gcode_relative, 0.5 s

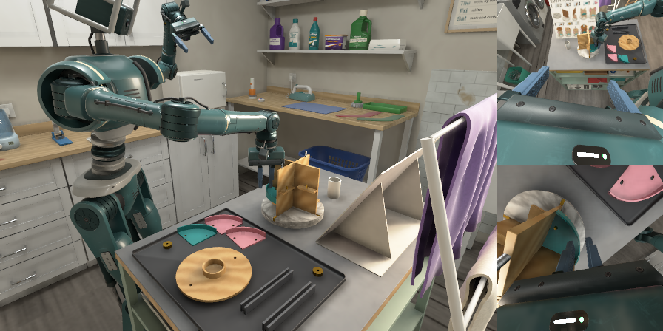R 544 -99 112, -1 0 -100, -99 -12 1, 22. L 276 283 538, 61 -48 -63, -75 -61 -26, 110. Base. Camera 535 -978 532, -5 93 -37, 100 5 -1

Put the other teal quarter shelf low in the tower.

T1 G91 G1 X-36.1 Y-15.4 Z18.8 A0.1 B0.1 C31.1 S21.9
